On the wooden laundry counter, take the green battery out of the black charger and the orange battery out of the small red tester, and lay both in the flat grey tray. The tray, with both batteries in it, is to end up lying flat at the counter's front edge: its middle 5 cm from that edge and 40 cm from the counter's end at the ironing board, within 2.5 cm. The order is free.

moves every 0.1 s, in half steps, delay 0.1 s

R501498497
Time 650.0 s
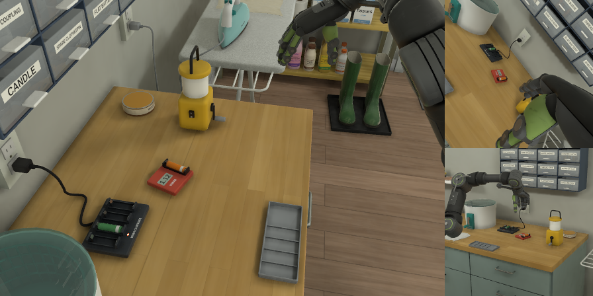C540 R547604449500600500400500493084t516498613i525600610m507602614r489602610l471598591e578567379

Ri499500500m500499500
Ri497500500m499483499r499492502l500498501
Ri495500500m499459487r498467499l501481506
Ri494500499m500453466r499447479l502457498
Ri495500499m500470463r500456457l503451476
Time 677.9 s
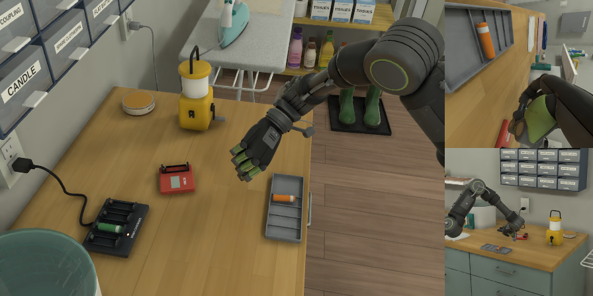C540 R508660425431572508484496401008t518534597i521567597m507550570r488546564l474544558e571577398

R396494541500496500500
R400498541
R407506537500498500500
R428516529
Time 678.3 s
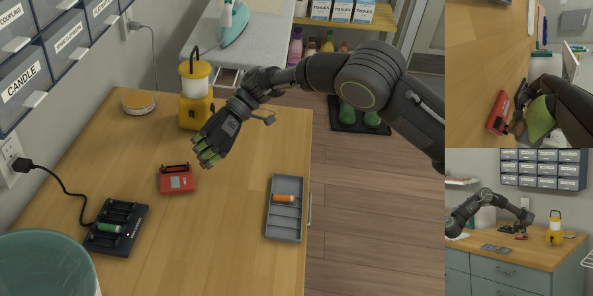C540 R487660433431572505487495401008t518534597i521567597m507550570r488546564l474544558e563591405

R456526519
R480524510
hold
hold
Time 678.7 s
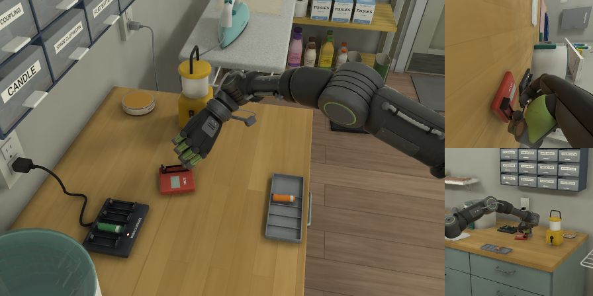C540 R480664436431572505487495401008t518534597i521567597m507550570r488546564l474544558e561600409

hold
R502506499t500495501i499505501
R501516497
R501522497t500496500
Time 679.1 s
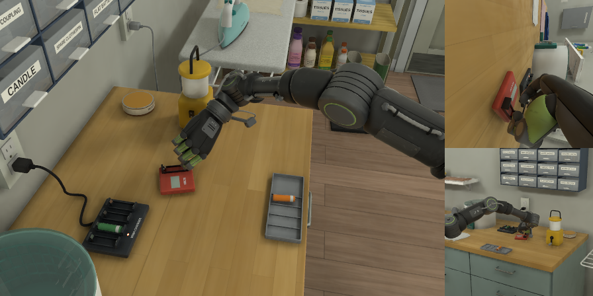C540 R480666436431572506487495401013t518531598i520570598m507550570r488546564l474544558e561601409

R501520497
R504520499
R504518499t500499500
hold
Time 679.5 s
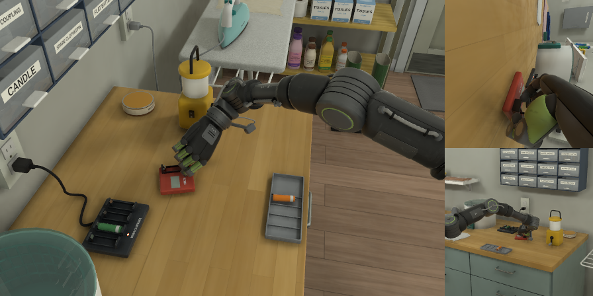C540 R481670436431572506487495401015t518529597i520572598m507550570r488546564l474544558e560604410

R501502497
hold
hold
R503500497502498499500t500505500i501495500
R505498496
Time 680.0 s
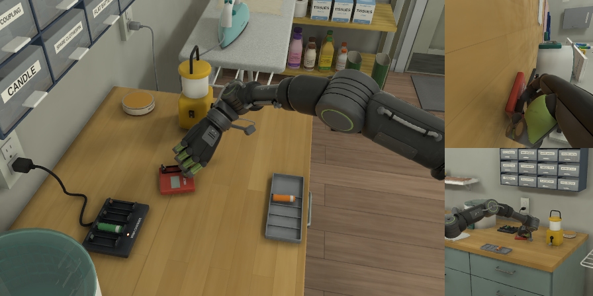C540 R480670436431572505487495401016t518529597i520571598m507550570r488546564l474544558e560604410

Rt500502500i501495499
R503498497502502499500t500500499i500499499
R505500496501508497500t501503497i501497498m500500499r500500499l500500499
R506498493501516497500m500500497r500500497l500500498
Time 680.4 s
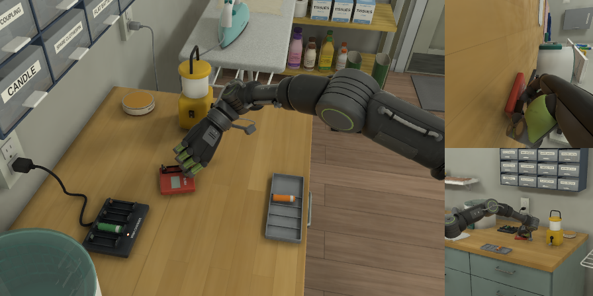C540 R481670435431572506487496401013t518530598i521569597m507550570r488546564l474544558e560602408

R508498493499526498500t501503499i500498500
R509498490499532498500m500500497l500500498e508452476
R510498488499534496500t500502499r500500498l500500498
R512498487499536496500
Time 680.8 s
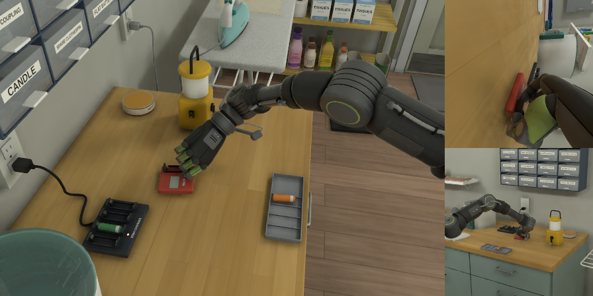C540 R482670434435573518469496405013t518530598i520569598m507550567r488546561l474544556e561593403

R510498486499536496500
R510498486500536496500t501503499i501497499m500500499l500501499
R508500486499532496500t501504498i501496498r500501499
R508500488499528496500m500500498
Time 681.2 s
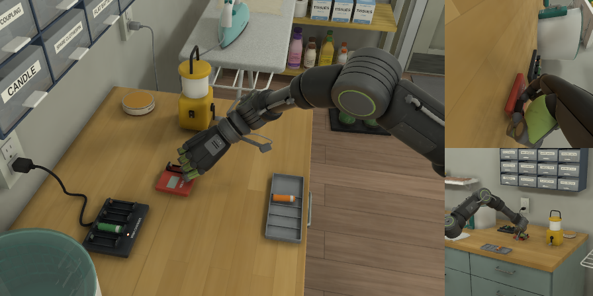C540 R484670432443575533446497416013t518530598i521569598m507550566r488546559l474544554e563586397

R505500492499520496500i500496499r500501498l500500499
R504500494499514498500
R502500495500508500500r500500499
R501500497
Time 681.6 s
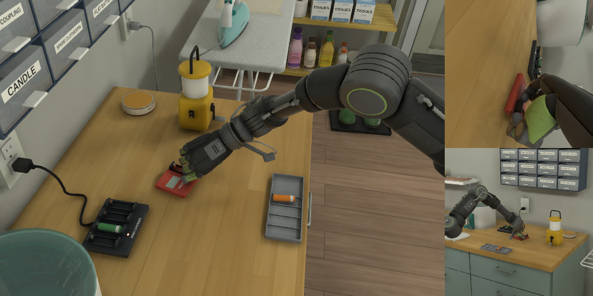C540 R486670431450577540435497424013t518530598i520569597m507550564r488548557l474545553e564583394

Rt501505498m500500499
Rr500500499l500500499
hold
Rt500502499i500498499
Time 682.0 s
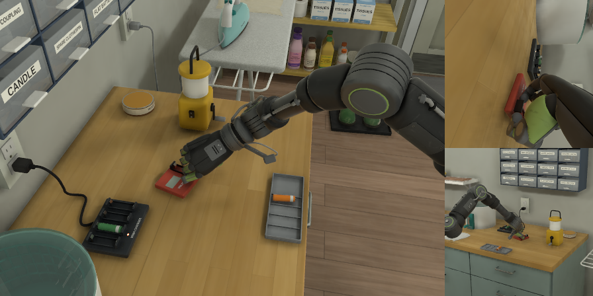C540 R486670431450577540434497425013t518530598i520569598m507550563r488547557l474545552e564583393

Rt500500499i500499500m500500501r500500501l500500501
Rt500499500i500501500r500500501l500500501
Rt500498500i500502500
Rt500497500i499503500
Rt500496500i499504500
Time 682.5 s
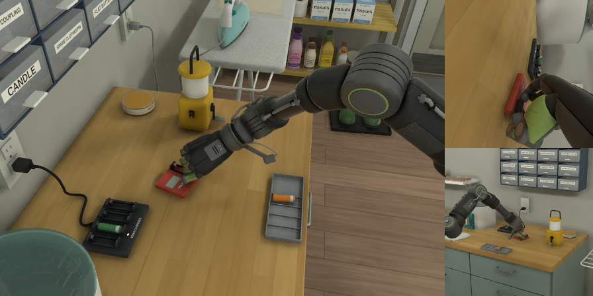C540 R486670431450577540434497425015t518529598i520570597m507550564r488547558l474545553e564583393

Ri499505501
Ri499505501
R499490498
R499478498
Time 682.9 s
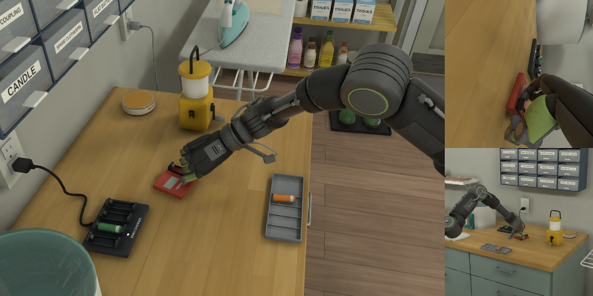C540 R486670431450577540435497424021t518525598i520575598m507550564r488547558l474545553e564583393

R495462491500498500500m500500501r500500501l500500501
R485448478501494502500i500499500m500500504r500499503
R468450459501488502500t500501500m500500505l500500501
R449468438501480504500m500500504r500499504l500499503
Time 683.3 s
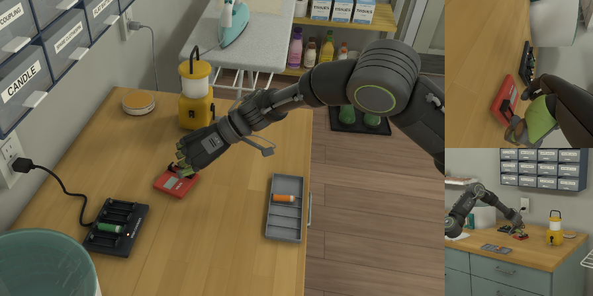C540 R482661427448576538438496422021t518525598i520575598m507550568r488547560l474545554e565580390

R438486425501476504500m500500503r500500503l500499503
R431492419501474504500l500500503
R432490421501476504500r500500501
R434490420500474504500r500500501
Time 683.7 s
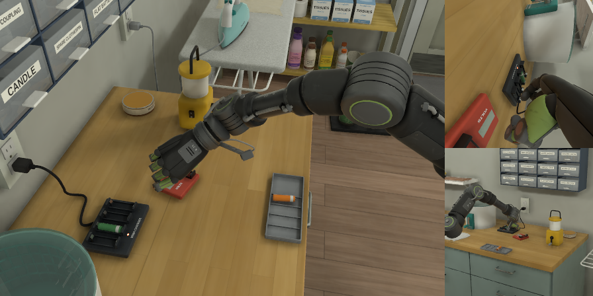C540 R470660413441575530450496413020t518526598i520575598m507549570r488546563l474544557e562584387

R437490421500474504500
R434490420500474506500
R437494423502478506500
R443504432501480504500
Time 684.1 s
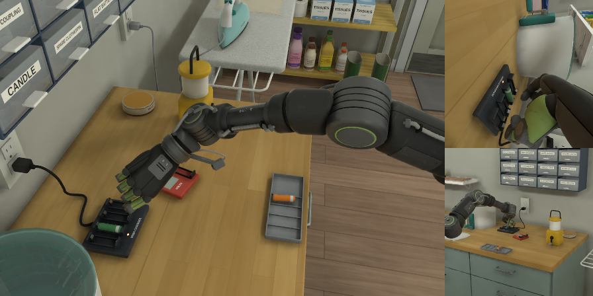C540 R455658395434573519468495405020t518526598i520575598m507550570r488546563l474544558e556596385

R457514448500486504500
R476522469499492503500
R490520485
hold
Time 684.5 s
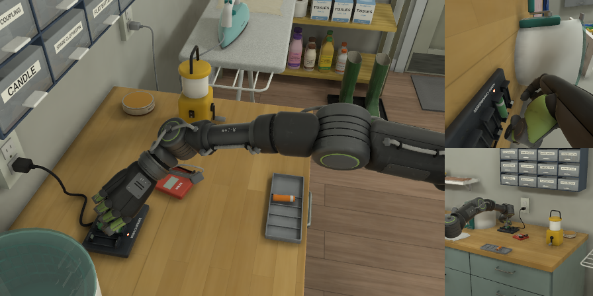C540 R448662388432572514475495403020t518526598i520575598m507550570r488546564l474544558e553606385

hold
hold
hold
hold
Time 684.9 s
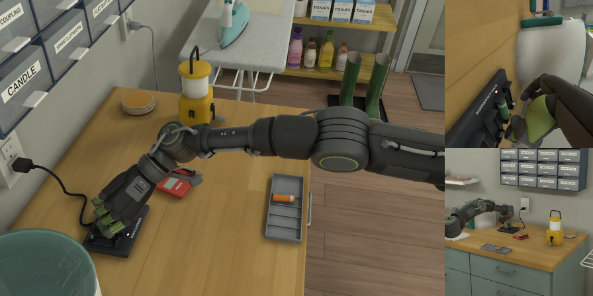C540 R448662387432572514475495403020t518526598i520575598m507550570r488546564l474544558e553606385

R502498499
hold
R502496499
hold
R502498499
hold
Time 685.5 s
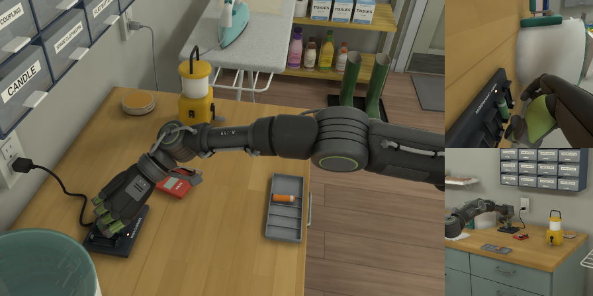C540 R448662388432572514475495403020t518526598i520575598m507550570r488546564l474544558e553607386

hold
R504504499t500505500i501495500
R504510499
R504514499i500495499
R502514499i500496499
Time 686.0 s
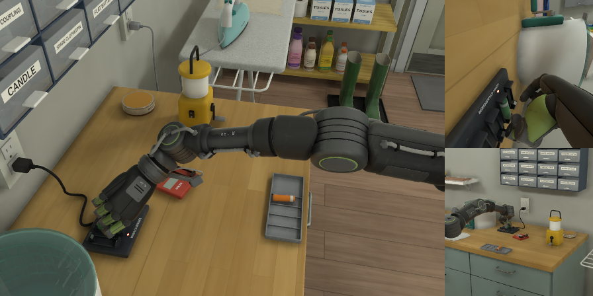C540 R448664388432572514475495403014t518530598i520571598m507550570r488546564l474544558e553608386

R502514499
R504514499501500502500t500502500i500498500
R504514499i500499500
R504512499t500501498i500497499m500500499r500500499
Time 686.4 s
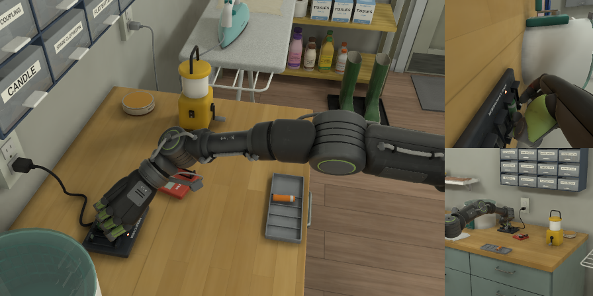C540 R448667388432572514475495403010t518532598i521567597m507550570r488546564l474544558e552609386

Rt500500499i500499500m500501500r500499500
Rt500500499i500499499r500499500
R501498497t500501500i500501500r500500501
hold
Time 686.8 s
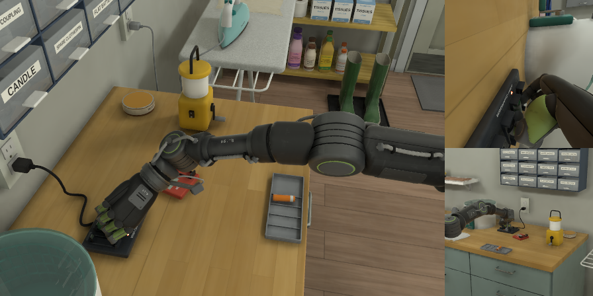C540 R448669388432572514475495403009t518533597i521566597m507550570r488546563l474544558e552610386

Rt500501501
R504498499t500504501i501496500
R504496499502500499500
R503498497507500497500i500501500
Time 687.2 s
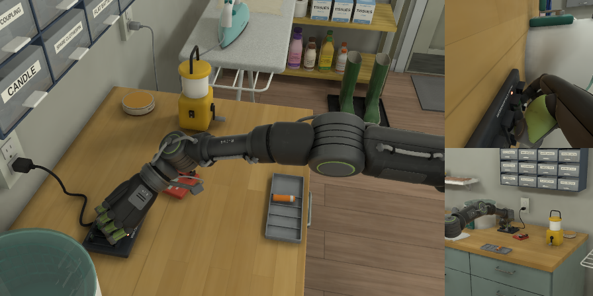C540 R448669388432572514475495403007t518535597i521566597m507550570r488546564l474544558e552610386

R502500495519500495500t501503497i500497498r500500499
R502500493530500495500t501507494i501493496m500499497r500500497l501500498
R502498493534500494500t502511492i502489495
R502496495536500493500i502490496
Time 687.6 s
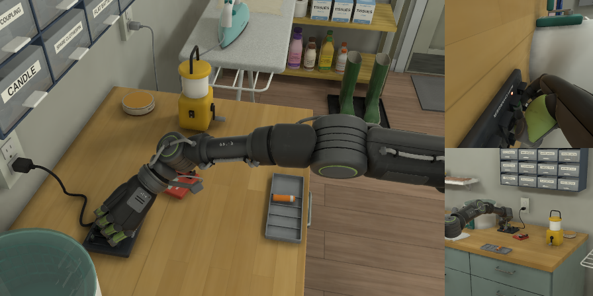C540 R448669388434571522475507403007t518535598i521565597m507550570r488546563l474544557e552609383

R500496496536500493500t501509495m500500497r500500498l500500498
R500494496537500495500t501507496i501495498r500500498
R500494494535500496500t501508496i501494498m500500497r500500498l500500498
Rt502508496i501494498r500500498l500500498
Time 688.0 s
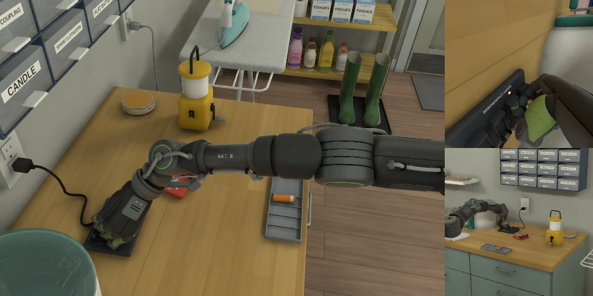C540 R448668387436566539476531408000t518539595i522561595m507550566r488546560l474544555e553608375

R502498499492500501500t501507498i501494498m500500498r500500498
R503498503478500504500t499497504i499504503m500500506r500500504l500500504
Ri499505503
Ri499505502
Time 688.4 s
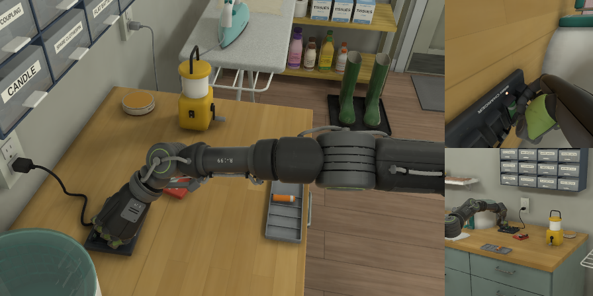C540 R448667387437567539476531408000t519544595i522559596m507549567r488546560l474544555e553608375

Rt500498502i500501500r500500502l500500502
Rt500496502i500501500
R502494499494500500500t500492501i499505500
R503490503486498503500t500491500
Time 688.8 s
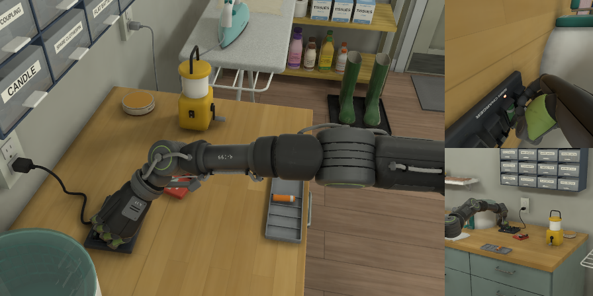C540 R448667387436567539476530408000t518541597i522561597m507550570r488546563l474544558e553608375

R504488505481498505500t500492500i499504500
R504492505480498503500t500498500
R503494503480498503500
R504496505480498503500
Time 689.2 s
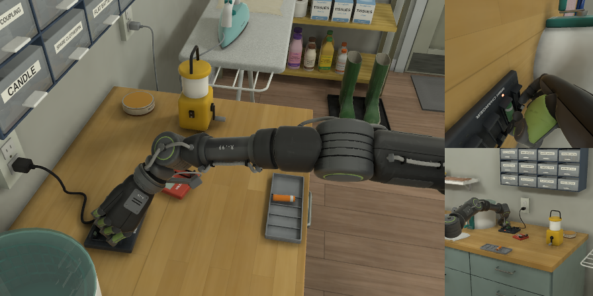C540 R449666388435570529476517404009t518533597i521567597m507550570r488546563l474544558e553607380

R502496506480498503500t500501500
R504498505480498503500
R504502505481498505500
R505508507482498504500
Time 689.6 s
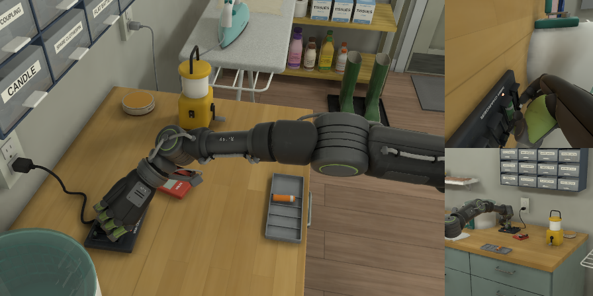C540 R449666389433572518477503403008t519534598i521567597m507550570r488546563l474544558e552608385

R503512503488498502500
R502512499494500500500
R501506497
hold
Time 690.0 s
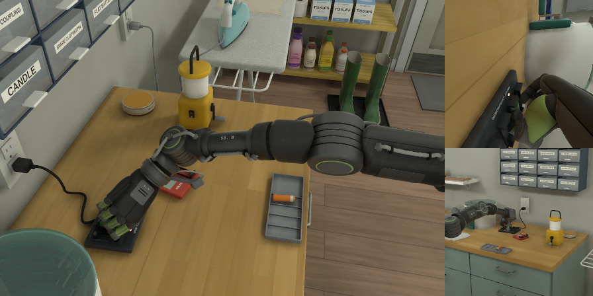C540 R449668390432572512478495403008t519534598i521567597m507550570r488546563l474544558e552611388

hold
R501500504t500501500i500498500
R502500506503498501500t500504500i501496500
R501500504515498499500i501496499
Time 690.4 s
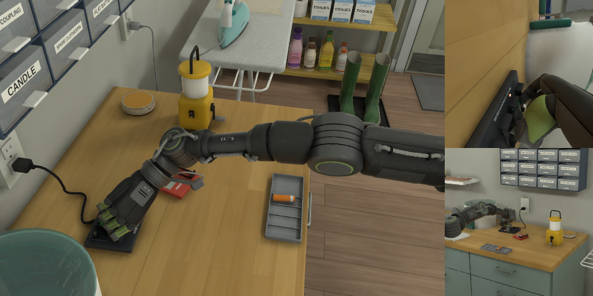C540 R449669390432572512478495403007t518535597i521566597m507550570r488546563l474544558e552612388

R501502497526498497500i501496499
R502500493532500494500i500501500
R502500495535500496500t500499500i500500501
R502498495537500495500t501504496i501496498m500500499r500500499l500500499
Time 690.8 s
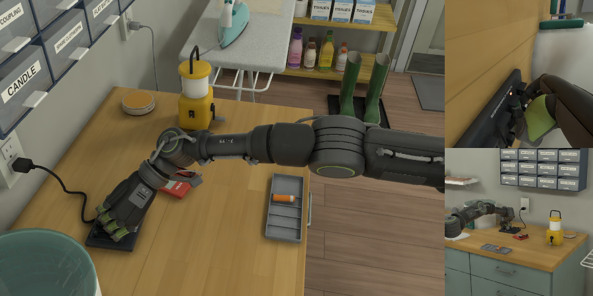C540 R449668390433570524479513403003t518537598i522563596m507550570r488546563l474544558e552609383

R502496495537500495500t502511493i502490496m500500498r500500498l500500498
R500496496535500496500t502515490i502488493m500500497r500500497
R500496496530500495500t503514492l500500498
R501500497506500500500t500497504i499505503m500500502r500500502l500500501
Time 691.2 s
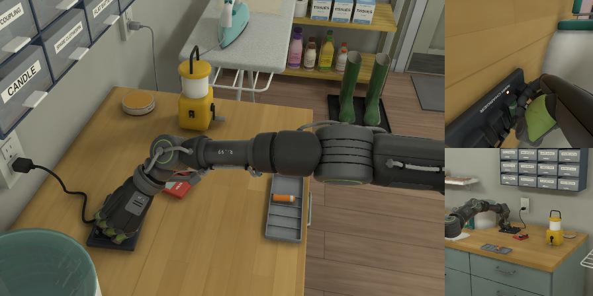C540 R449667390435565540480536409000t519545593i524556594m507550568r488546561l474544556e553608376

R503500501484500502500
R501498504480500503500i498506503
R501498502t499498502i498503501l500500501
Ri499500500
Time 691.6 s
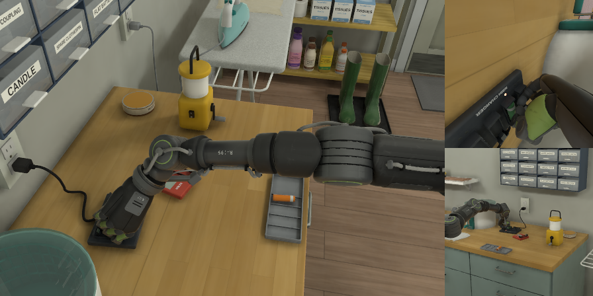C540 R449667390435567535480530407000t519542596i522562597m507550570r488546563l474544557e552608378

Rt500499501
Rt500499501
R503496501494500502500t500492501i499505500
R503492503486500503500t500490501
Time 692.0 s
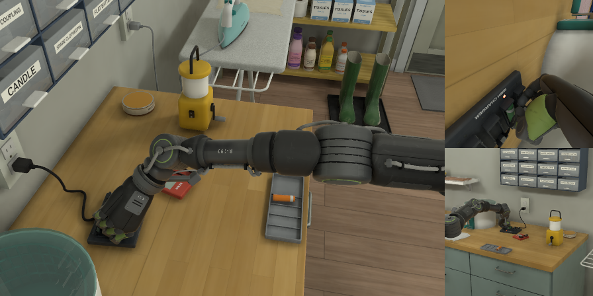C540 R449667390434567535480530407000t518541597i522561597m507550570r488546563l474544558e552608378

R505488507477498502500t500490500
R505490507475496503500t501496500
R503494509475496503500t500501500
R503496507475496503500
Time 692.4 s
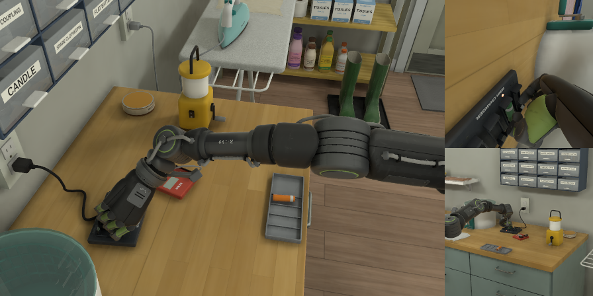C540 R449666391433570524481515403010t519531598i521566597m507550570r488546563l474544558e552609384

R505500507475498503500
R505504509475498503500
R505510507480498503500
R503512503
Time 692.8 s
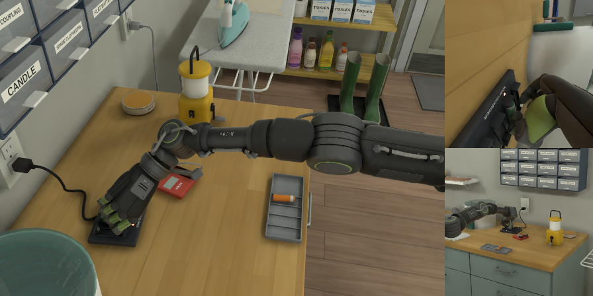C540 R449667393431572511483498402009t518533598i521566597m507550570r488546563l474544558e552614391

R502508499
hold
hold
hold
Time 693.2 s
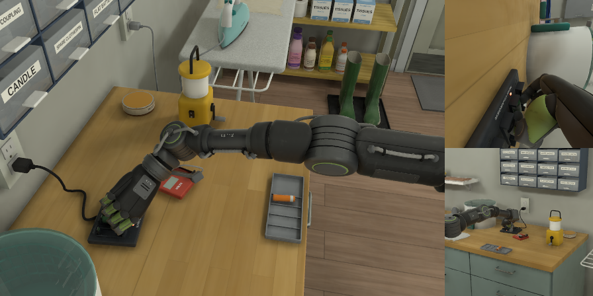C540 R449669393431572508483495402009t518533598i521566597m507550570r488546563l474544558e552615392

R502498499500498500500t500505500i500496500
R503498501502496499500
R502500499514496497500i500496499
R503500497526498497500t500500498i500498499
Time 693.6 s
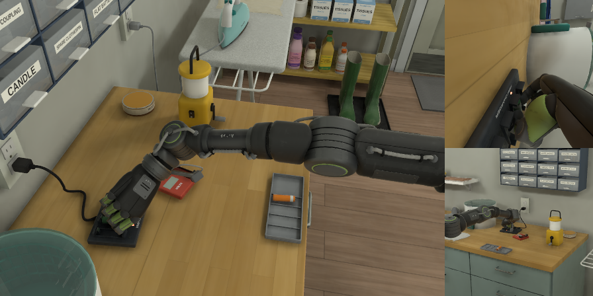C540 R449669393431572508485496401005t518536599i521565597m507550570r488546563l474544558e552617392

R502500493533500498500t501506494i501493496m500500499r500500499l500500499
R502500495535500498500t503513490i503488493m500500497r500500497l500500498
R502496495535500498500t503517488i503485491
R503496497535500498500t503515490i502487493m500500497l501500498
